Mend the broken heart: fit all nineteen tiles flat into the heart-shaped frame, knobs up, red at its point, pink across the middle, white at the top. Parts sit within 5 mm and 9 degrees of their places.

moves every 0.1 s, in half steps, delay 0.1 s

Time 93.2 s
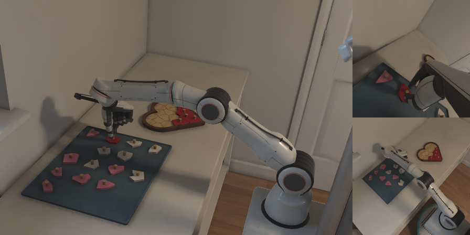C531 R453739616501600499528500596006t522547677i522586678m509562605r486557594l470556585e545663549

R503510500
R503502500
R501502498
Rt500503500i500499500
Rt499505500i500496500
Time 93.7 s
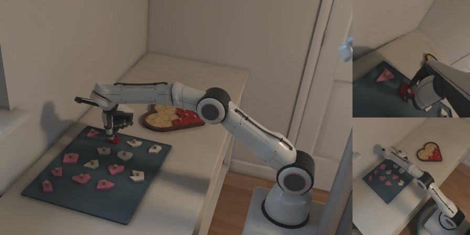C531 R453742616500600500528500596005t522547677i522585678m509562605r486557594l470556585e545664549

hold
Rt499500500i500496500
Rt500499500i501495500
Rt500504499i500498499l501500499
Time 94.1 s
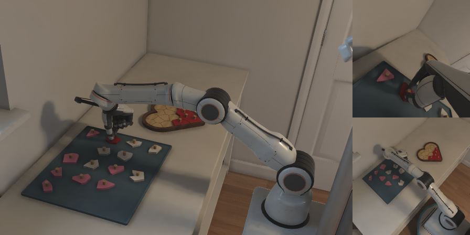C531 R453742616500600500528500596001t521549677i522582678m509562605r486557594l470556585e545664549

Rt501509498i501495498m500500496r500501496l501500497
Rr500500496l501500496
Rm500500495r500500496l501500496
R503494500m500500495r500500496l501501496
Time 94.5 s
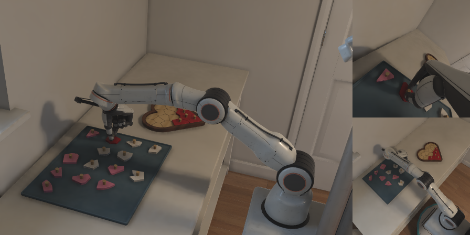C531 R453742616500600500528500596000t521551677i523582678m509562602r486557590l470556582e545664549

R503482500r500501496
R503462500i501494498m500500496r500501496l500501497
R503448500m500500496r500501496l500501497
R503454500
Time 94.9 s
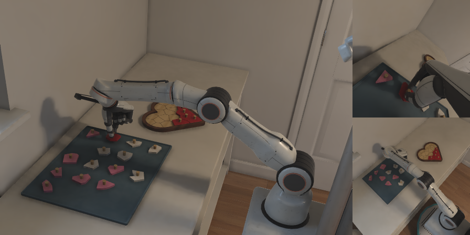C531 R453736616500600500528500596000t521551677i523581678m509563597r486558585l470557577e546663548

R500466500m500500496r500501497l500501497
R500482500
Rr499502498
R503500500
